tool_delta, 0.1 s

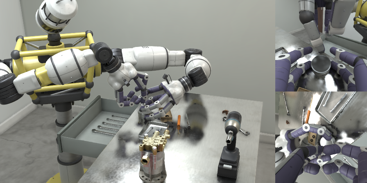R 0 795 1643, 53 83 16, -79 56 -24, 0, tips 0 0 234, 29 18 173, -29 18 174, -29 -18 174. L 6 849 1646, -87 41 -27, -29 0 96, 61, tips 29 43 234, 29 -44 234, -29 -45 235, -29 45 235. Camera 1045, -1 41 91, 100 3 0

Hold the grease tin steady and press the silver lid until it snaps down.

R499512524500500500500t500499499i500500500m500500501r500500501 L499500500500500500501t500501500i500499500m500513498r500486497
